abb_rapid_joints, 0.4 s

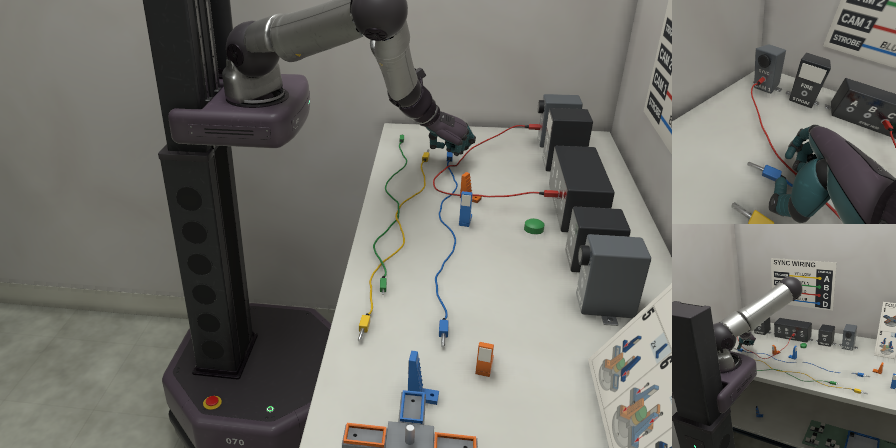R joints 29 70 52 120 28 -39 -41, 490 192 32, 0 39 -92, 100 0 0, 16, tips 17 25 106, 17 69 108, 6 43 74, -10 40 66, -21 40 59. Torso joints 715. Base. Camera 478 -1340 718, -16 85 -51, 99 17 -3
MoveAbsJ [29.5,69.8,52.5,120.2,28.4,-39.4,-41.4], vmax, fine, tool0;
g_MoveTo 16.2;
Set_thumb [16.9,25.0,106.3];
Set_index [17.1,69.2,107.7];
Set_middle [6.0,43.4,74.0];
Set_ring [-9.9,39.8,65.8];
Set_little [-21.2,39.5,59.0];
Set_torso [715.1];
Set_base [0.0,0.0,0.0];

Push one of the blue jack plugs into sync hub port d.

MoveAbsJ [27.5,76.5,51.3,117.0,24.7,-41.9,-42.0], vmax, fine, tool0;
g_MoveTo 12.0;
Set_thumb [17.9,30.0,106.3];
Set_index [18.1,64.2,107.6];
Set_middle [6.6,43.5,74.1];
Set_ring [-10.0,39.7,65.8];
Set_little [-20.9,39.6,59.0];
Set_torso [716.7];
Set_base [0.2,0.1,0.0];
